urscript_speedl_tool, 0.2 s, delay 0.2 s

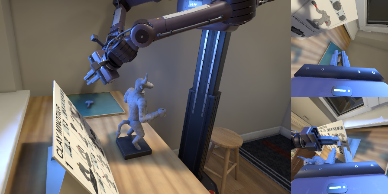R -183 201 785, -18 44 -88, -72 55 42, 26. L -195 219 706, -66 64 39, -57 -76 30, 11. Base. Camera 474, 3 36 93, 100 -8 0

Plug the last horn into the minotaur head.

speedl(in_tool([-0.083, 0.161, -0.072, 0.05, -0.36, -0.57]), a=5) # right
rq_move(103) # right
speedl(in_tool([-0.032, -0.008, -0.044, 0.10, -0.01, 0.64]), a=5) # left
rq_move(255) # left
set_base([0.000, 0.000, 0.00])
